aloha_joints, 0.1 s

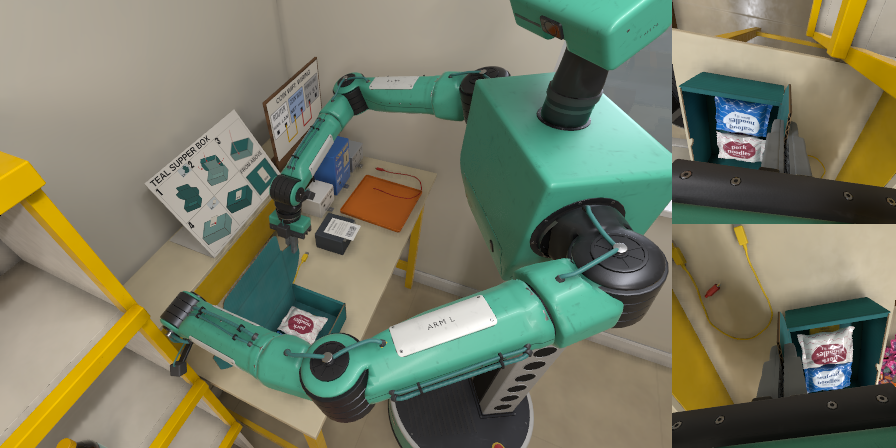R joints 71 44 -94 100 73 -68 -3, 583 -198 1072, 8 11 -99, -87 49 -1, 2. L joints 77 12 -96 46 94 -74 -86, 750 100 1073, -6 -11 -99, 87 -49 0, 2. Torso joints 914. Base. Camera 446 530 1931, 0 -69 -73, -100 7 -6
[1.336, 0.213, -1.667, 0.809, 1.635, -1.290, -1.508, 0.02, 1.246, 0.769, -1.638, 1.737, 1.276, -1.186, -0.051, 0.02, 0.914, 0.000, 0.000, 0.000]

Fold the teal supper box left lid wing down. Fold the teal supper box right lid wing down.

[1.336, 0.225, -1.666, 0.830, 1.630, -1.284, -1.455, 0.00, 1.242, 0.769, -1.634, 1.744, 1.266, -1.189, 0.001, 0.00, 0.914, 0.000, 0.000, 0.000]
